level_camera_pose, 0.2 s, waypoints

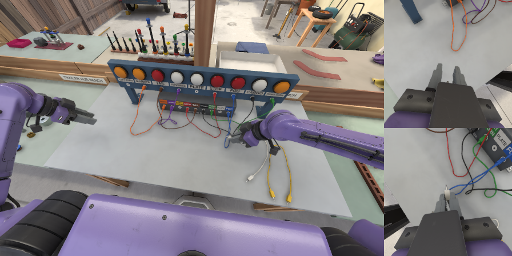R 186 496 278, -41 87 27, 56 0 83, 12. L -441 440 346, 39 87 31, 62 0 -79, 29. Base. Head 7 56. Camera 624, 0 83 56, 100 0 0
R546624319459587527556500583012 L390610336539587531562500421029 B500500500 E500500

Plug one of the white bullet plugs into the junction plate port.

R545622328466587536573500568000
